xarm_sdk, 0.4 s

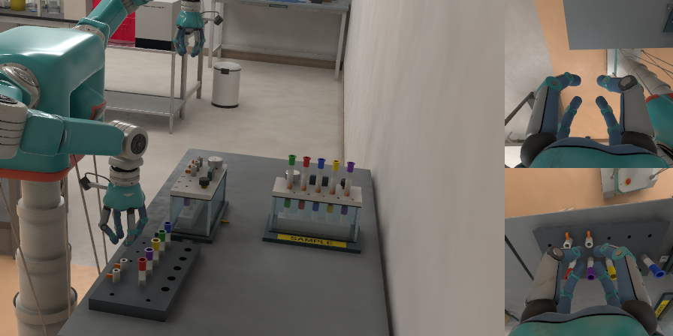R 300 -355 926, 0 -1 -100, 83 55 -1, 22, tips 0 -18 123, 18 0 123, 0 18 123, -18 0 123. L 321 439 1170, -1 0 -100, 62 -78 0, 36, tips 0 25 123, 25 0 123, 0 -25 123, -25 0 123. Base. Camera 564 -1541 1555, -1 93 -36, 100 4 8
right.set_servo_cartesian([299.7, -355.2, 926.0, -179.6, 0.3, 123.5])
right.set_gripper_position(148)
right.move_thumb(0.0, -17.6, 123.0)
right.move_index(18.0, 0.0, 122.9)
right.move_middle(0.0, 17.8, 122.7)
right.move_ring(-17.8, 0.0, 123.1)
left.set_servo_cartesian([320.9, 439.3, 1169.5, -179.8, 0.4, 38.4])
left.set_gripper_position(245)
left.move_thumb(0.0, 24.7, 122.9)
left.move_index(24.5, 0.0, 123.4)
left.move_middle(0.0, -25.0, 122.9)
left.move_ring(-24.6, 0.0, 122.9)
base.move(0.0, 0.0, 0.0)

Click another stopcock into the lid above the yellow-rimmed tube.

right.set_servo_cartesian([299.7, -355.6, 896.6, -179.5, 0.3, 123.0])
right.move_thumb(0.0, -17.6, 122.9)
right.move_index(17.9, 0.0, 122.8)
right.move_middle(0.0, 17.4, 122.8)
right.move_ring(-17.5, 0.0, 123.0)
left.set_servo_cartesian([321.1, 439.4, 1169.5, -179.8, 0.4, 38.4])
left.set_gripper_position(242)
left.move_thumb(0.0, 24.6, 122.8)
left.move_index(24.4, 0.0, 123.5)
left.move_middle(0.0, -24.8, 122.8)
left.move_ring(-24.5, 0.0, 122.9)
base.move(-0.2, 0.0, 0.0)
